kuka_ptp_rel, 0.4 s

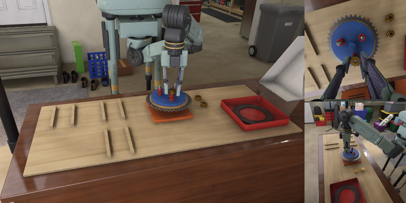R joints -38 111 69 69 75 116 155, 779 4 122, 0 0 -100, 23 97 0, 26. Torso joints 602. Base. Camera 1520 -257 520, -84 21 -50, 24 97 1

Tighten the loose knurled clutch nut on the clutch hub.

PTP_REL {A1 -0.42, A2 0.87, A3 1.41, A4 0.20, A5 -1.32, A6 -1.09, A7 -5.18}
GRIP(39.6)
SET_torso({t1 1.4})
